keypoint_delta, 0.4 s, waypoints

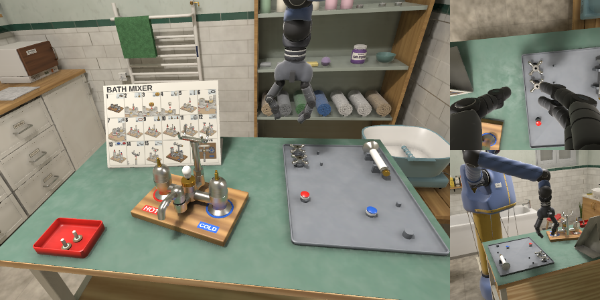R 190 374 783, -1 100 0, 96 1 -28, 53, tips 0 -38 176, 15 37 178, -15 37 178. Base. Camera 552, -3 54 84, 100 6 0

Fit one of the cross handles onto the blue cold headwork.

R551611522494501491507500513t500500500i500500500m500500500 B500500500
